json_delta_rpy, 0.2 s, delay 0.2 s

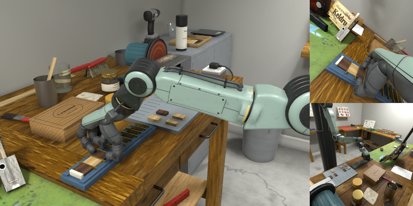R 640 197 22, 0 4 -100, 100 3 0, 25, tips 22 26 129, 22 86 130, 8 52 89, -13 48 79. Base. Camera 151 649 463, 52 -75 -41, -83 -56 -2

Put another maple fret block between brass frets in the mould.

{"arm": {"position": {"x": 0.6, "y": -12.7, "z": 9.1}}}
